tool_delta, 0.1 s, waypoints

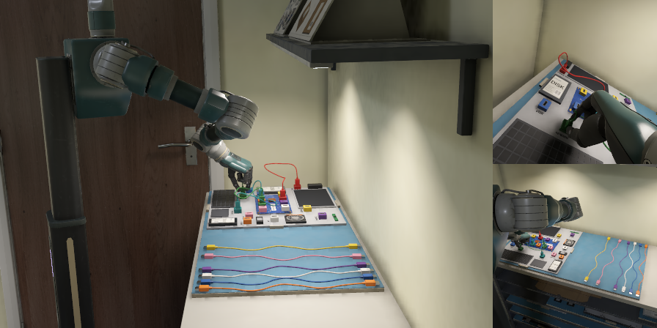R -28 534 1943, 5 98 19, 100 -5 1, 4, tips 15 34 124, 16 61 126, 6 44 65, -10 42 58, -22 41 52. Camera 593, -1 23 97, 100 3 0

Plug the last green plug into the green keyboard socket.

R501500499500500500506t501494500i500505499m500499507r500498506l501498506
